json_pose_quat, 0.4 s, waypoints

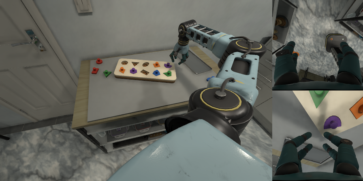R 374 -696 99, 3 -18 -98, 99 17 0, 29, tips 19 -23 131, 19 23 131, -19 22 131, -19 -23 131. L 382 421 247, 0 0 -100, 0 -100 0, 112, tips 19 66 131, 19 -66 131, -19 -66 131, -19 66 131. Base. Head -43 51. Camera 108 -52 551, 46 -43 -78, -68 -73 0
{"right": {"position": [0.374, -0.696, 0.099], "rotation": [0.069, 0.642, 0.761, -0.056], "gripper": 0.029, "thumb": [0.019, -0.023, 0.131], "index": [0.019, 0.023, 0.131], "middle": [-0.019, 0.022, 0.131], "ring": [-0.019, -0.023, 0.131]}, "left": {"position": [0.382, 0.421, 0.247], "rotation": [0.000, 1.000, 0.000, -0.001], "gripper": 0.112, "thumb": [0.019, 0.066, 0.131], "index": [0.019, -0.066, 0.131], "middle": [-0.019, -0.066, 0.131], "ring": [-0.019, 0.066, 0.131]}, "base": [0.000, 0.000, 0.000], "head": [-0.753, 0.892]}

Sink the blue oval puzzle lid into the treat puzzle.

{"right": {"position": [0.203, -0.772, 0.100], "rotation": [0.066, 0.648, 0.757, -0.056], "gripper": 0.030, "middle": [-0.019, 0.023, 0.131]}}
